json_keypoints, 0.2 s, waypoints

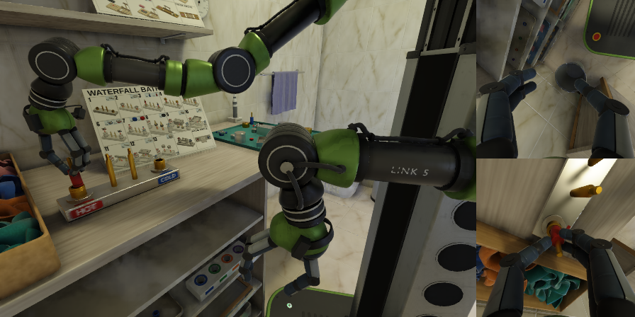R 681 132 110, -9 -2 -100, -99 -9 9, 10, tips 0 -14 144, 12 14 146, -12 14 146. L 210 221 -28, 38 -1 -93, -93 0 -38, 60, tips 0 39 145, 12 -38 146, -12 -38 146. Base. Camera 190 518 314, 21 -91 -36, -98 -22 -2
{"right": {"points": [691.0, 134.4, 229.5, 695.5, 133.8, 108.6, 665.6, 131.0, 111.3], "thumb": [0.0, -13.6, 144.3], "index": [11.5, 13.7, 145.7], "middle": [-11.5, 13.6, 146.0]}, "left": {"points": [164.5, 221.6, 83.5, 172.6, 221.0, -42.7, 246.4, 220.9, -12.8], "thumb": [0.0, 38.9, 145.2], "index": [11.5, -37.8, 146.5], "middle": [-11.5, -37.8, 146.5]}, "base": [0.0, 0.0, 0.000]}

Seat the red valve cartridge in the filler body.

{"right": {"points": [689.5, 134.1, 229.4, 688.8, 133.0, 109.0, 669.0, 131.1, 110.8], "thumb": [0.0, 0.6, 138.0], "index": [11.5, 3.5, 141.9], "middle": [-11.5, 1.4, 141.5]}, "left": {"points": [164.6, 221.3, 83.4, 172.3, 221.0, -42.9, 246.9, 220.7, -12.7], "thumb": [0.0, 39.3, 145.1], "index": [11.5, -38.6, 146.5], "middle": [-11.5, -38.6, 146.5]}, "base": [0.0, 0.1, 0.000]}
